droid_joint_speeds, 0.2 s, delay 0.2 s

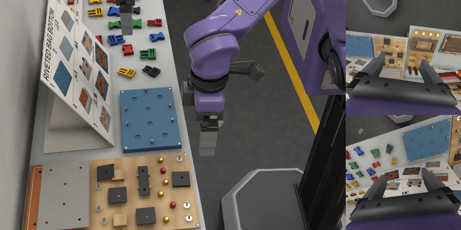R joints 138 -7 23 66 15 -87 50, 582 -69 1104, 0 0 -100, 0 100 0, 94. L joints 163 -14 -40 104 47 -86 -19, 417 412 1170, 0 0 -100, 0 100 0, 94. Torso joints 770. Base. Camera 510 1043 1848, -3 -70 -71, -100 4 1

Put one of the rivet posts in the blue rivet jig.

[0.10, 0.10, -0.03, 0.17, -0.05, 0.08, -0.09, 0.00, 0.01, -0.01, 0.00, 0.13, -0.02, 0.16, -0.11, 0.43, 0.000, 0.000, 0.000, 0.00]
